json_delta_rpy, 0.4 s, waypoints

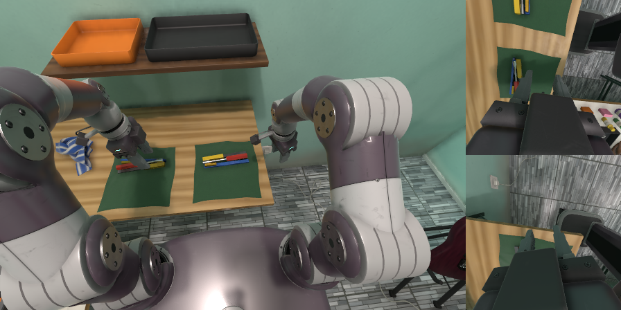R 398 -212 864, 5 -13 -99, -94 -33 0, 40. L 361 217 962, -2 -17 -99, -100 4 1, 44. Base. Head -6 56. Camera 12 -6 1461, 55 -6 -83, -10 -100 0

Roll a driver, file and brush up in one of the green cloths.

{"right": {"position": {"x": 13.4, "y": 19.1, "z": -3.8}, "rotation": {"roll": 2.0, "pitch": 1.7, "yaw": 24.7}}, "left": {"position": {"x": 23.5, "y": -29.3, "z": -31.4}, "rotation": {"roll": 2.3, "pitch": -0.3, "yaw": 0.9}, "grip": 0.44}, "base": {"forward": 0.0, "left": -0.1, "turn_left": 0.0}, "head": {"pan": 0.1, "tilt": 0.0}}
